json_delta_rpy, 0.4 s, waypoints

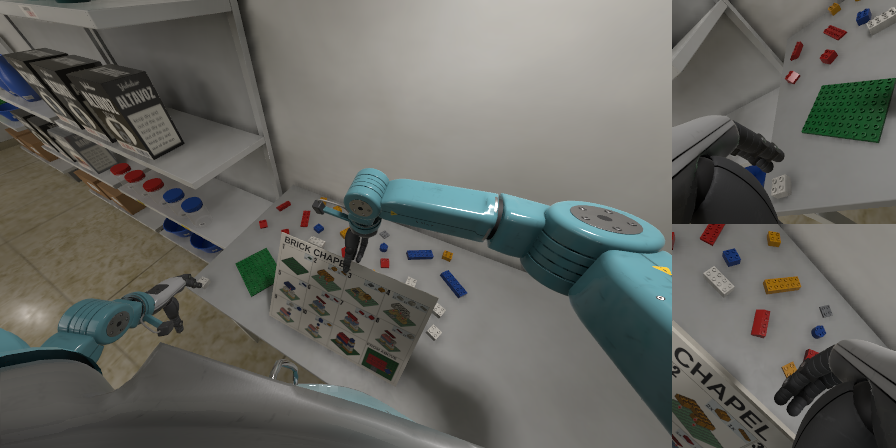R 402 57 264, -49 10 -87, 85 -16 -50, 50, tips 15 14 124, 21 79 125, 4 80 125. L 231 458 152, -1 0 -100, -96 -29 1, 96, tips 15 12 123, 21 -106 124, 4 -106 125. Base. Head 14 49. Camera 105 19 743, 64 17 -75, 25 -97 0

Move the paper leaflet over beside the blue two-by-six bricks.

{"right": {"position": {"x": -16.0, "y": 3.1, "z": -29.5}, "thumb": {"thumb_x": -0.2, "thumb_y": 0.0, "thumb_z": -0.2}, "index": {"index_x": -0.1, "index_y": -0.4, "index_z": 0.0}, "middle": {"middle_x": 0.0, "middle_y": 0.0, "middle_z": 0.4}}, "left": {"position": {"x": 0.0, "y": 0.1, "z": 0.0}}, "base": {"forward": -0.1, "left": 0.1, "turn_left": 0.0}, "head": {"pan": -0.1, "tilt": 0.0}}
